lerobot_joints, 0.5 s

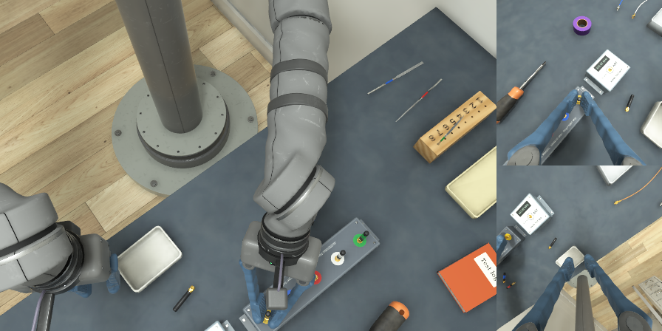R joints 66 36 -49 78 119 -141 105, 620 -305 156, 0 0 -100, -34 -94 0, 22. L joints 69 -13 -52 27 66 -68 4, 764 -115 69, 40 -33 -85, -72 -69 -7, 6. Camera 801 -167 821, -33 18 -93, 48 88 0
{"right_j1.pos": 65.6, "right_j2.pos": 36.4, "right_j3.pos": -49.0, "right_j4.pos": 78.1, "right_j5.pos": 118.9, "right_j6.pos": -141.0, "right_j7.pos": 104.8, "right_grip.pos": 18, "left_j1.pos": 69.5, "left_j2.pos": -13.3, "left_j3.pos": -52.0, "left_j4.pos": 26.7, "left_j5.pos": 66.0, "left_j6.pos": -68.0, "left_j7.pos": 3.6, "left_grip.pos": 5}

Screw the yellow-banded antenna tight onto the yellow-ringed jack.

{"right_j1.pos": 65.6, "right_j2.pos": 36.4, "right_j3.pos": -49.0, "right_j4.pos": 78.0, "right_j5.pos": 118.9, "right_j6.pos": -141.1, "right_j7.pos": 104.8, "right_grip.pos": 17, "left_j1.pos": 69.0, "left_j2.pos": -11.8, "left_j3.pos": -47.8, "left_j4.pos": 25.0, "left_j5.pos": 73.4, "left_j6.pos": -66.4, "left_j7.pos": -32.6, "left_grip.pos": 18}
